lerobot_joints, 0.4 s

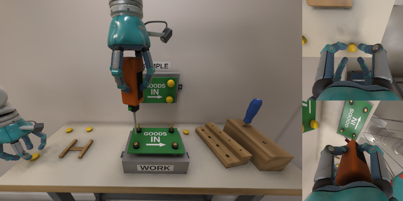R joints 97 18 -75 84 -82 89 106, 403 44 280, -1 0 -100, -93 37 1, 34, tips 0 -22 122, 24 0 122, 0 26 122, -24 0 122. L joints 51 73 -80 96 -100 59 -99, 410 425 38, 1 0 -100, -71 -70 0, 40, tips 0 27 123, 27 0 123, 0 -27 123, -27 0 123. Torso joints 570. Base. Head 0 25. Camera 167 0 348, 91 0 -42, 0 -100 0
{"right_j1.pos": 97.1, "right_j2.pos": 18.0, "right_j3.pos": -74.8, "right_j4.pos": 83.6, "right_j5.pos": -82.4, "right_j6.pos": 88.9, "right_j7.pos": 106.5, "right_grip.pos": 27, "right_thumb_x.pos": 0.0, "right_thumb_y.pos": -21.9, "right_thumb_z.pos": 121.9, "right_index_x.pos": 23.6, "right_index_y.pos": 0.0, "right_index_z.pos": 122.0, "right_middle_x.pos": 0.0, "right_middle_y.pos": 25.9, "right_middle_z.pos": 121.9, "right_ring_x.pos": -24.3, "right_ring_y.pos": 0.0, "right_ring_z.pos": 121.6, "left_j1.pos": 51.1, "left_j2.pos": 73.5, "left_j3.pos": -79.7, "left_j4.pos": 96.4, "left_j5.pos": -100.0, "left_j6.pos": 58.9, "left_j7.pos": -99.1, "left_grip.pos": 32, "left_thumb_x.pos": 0.0, "left_thumb_y.pos": 26.9, "left_thumb_z.pos": 122.9, "left_index_x.pos": 26.8, "left_index_y.pos": 0.0, "left_index_z.pos": 123.3, "left_middle_x.pos": 0.0, "left_middle_y.pos": -26.8, "left_middle_z.pos": 123.2, "left_ring_x.pos": -26.7, "left_ring_y.pos": 0.0, "left_ring_z.pos": 123.4, "t1.pos": 570.4, "forward.pos": 0.0, "left.pos": 0.0, "turn_left.pos": 0.0, "pan.pos": 0.0, "tilt.pos": 25.0}

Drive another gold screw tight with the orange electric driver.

{"right_j1.pos": 99.3, "right_j2.pos": 15.5, "right_j3.pos": -74.1, "right_j4.pos": 69.6, "right_j5.pos": -81.2, "right_j6.pos": 91.5, "right_j7.pos": 95.7, "right_grip.pos": 16, "right_thumb_x.pos": 0.0, "right_thumb_y.pos": 16.1, "right_thumb_z.pos": 91.9, "right_index_x.pos": -23.5, "right_index_y.pos": 0.0, "right_index_z.pos": 75.8, "right_middle_x.pos": 0.0, "right_middle_y.pos": -23.1, "right_middle_z.pos": 74.9, "right_ring_x.pos": 22.6, "right_ring_y.pos": 0.0, "right_ring_z.pos": 76.5, "left_j1.pos": 51.0, "left_j2.pos": 73.5, "left_j3.pos": -79.7, "left_j4.pos": 96.5, "left_j5.pos": -100.0, "left_j6.pos": 58.8, "left_j7.pos": -99.0, "left_grip.pos": 32, "left_thumb_x.pos": 0.0, "left_thumb_y.pos": 26.9, "left_thumb_z.pos": 123.6, "left_index_x.pos": 26.4, "left_index_y.pos": 0.0, "left_index_z.pos": 123.6, "left_middle_x.pos": 0.0, "left_middle_y.pos": -26.2, "left_middle_z.pos": 123.5, "left_ring_x.pos": -26.9, "left_ring_y.pos": 0.0, "left_ring_z.pos": 123.4, "t1.pos": 570.3, "forward.pos": 0.1, "left.pos": 0.0, "turn_left.pos": 0.0, "pan.pos": -0.1, "tilt.pos": 25.0}
